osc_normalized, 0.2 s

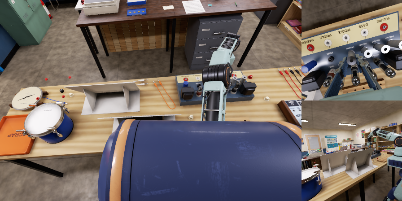R 646 -260 145, 0 -2 -100, 0 -100 2, 30. Base. Camera -66 178 945, 57 2 -82, -5 -100 -6

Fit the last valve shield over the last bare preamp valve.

[-0.004, 0.004, -0.058, 0.000, 0.000, 0.000, 0.69, 0.000, 0.000, 0.000]
